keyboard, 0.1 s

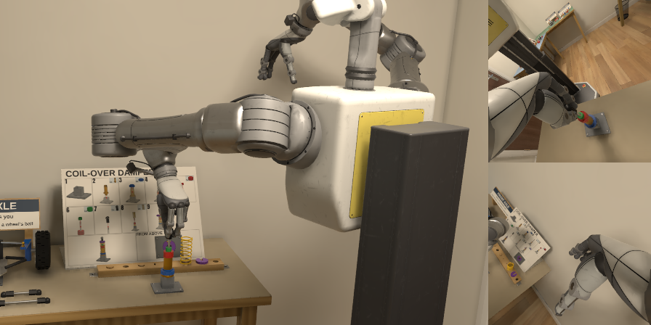R 104 150 1879, 0 100 0, -65 0 76, 104, tips 9 -10 133, 25 112 135, 7 113 135, -11 113 131. L -167 570 1686, 0 100 1, -56 -1 83, 3, tips 17 -41 134, 26 -60 135, 6 -60 135, -11 -47 60. Base. Camera 734, 1 21 98, 100 -6 0

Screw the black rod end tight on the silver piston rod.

L> x3
